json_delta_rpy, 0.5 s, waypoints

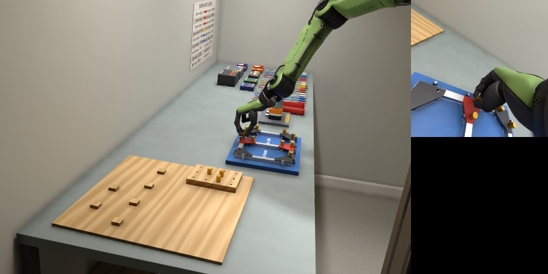R 130 -643 64, -1 -4 -100, 29 -96 3, 3, tips 15 37 124, 24 56 125, 6 55 125, -10 43 56. Base. Camera 1280 227 592, -69 -63 -36, -70 72 7

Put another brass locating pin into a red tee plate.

{"arm": {"position": {"x": -0.1, "y": -0.1, "z": -7.3}, "grip": 0.00, "thumb": {"thumb_x": -0.3, "thumb_y": 13.0, "thumb_z": -4.3}, "index": {"index_x": -1.6, "index_y": -6.3, "index_z": -1.9}, "middle": {"middle_x": -0.3, "middle_y": -7.2, "middle_z": -3.3}, "ring": {"ring_x": 0.0, "ring_y": 0.1, "ring_z": 0.0}}}
